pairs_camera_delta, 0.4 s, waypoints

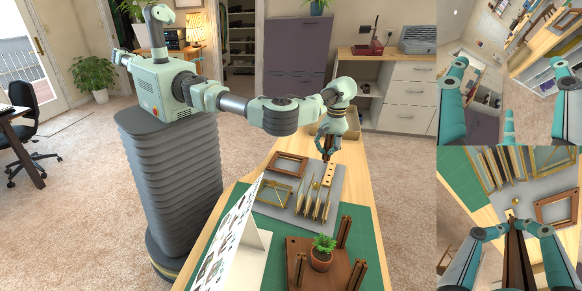R 418 20 923, 7 85 52, -19 -50 84, 14, tips 0 -8 146, 17 9 146, -16 9 146. L -110 -457 1528, 96 20 -21, -29 78 -55, 142, tips 0 82 147, 71 -41 147, -71 -41 147. Base. Camera 740, -7 -85 -52

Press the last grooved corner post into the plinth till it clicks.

R: position x=-87 y=+57 z=-114 rotation rx=-2.1 ry=-25.3 rz=-15.3 grip=-14 thumb thumb_x=+0 thumb_y=+6 thumb_z=-3 index index_x=-12 index_y=-4 index_z=-5 middle middle_x=+10 middle_y=-3 middle_z=-5 | L: position x=+0 y=+0 z=+0 | base forward=+0 left=+0 turn_left=+0.0
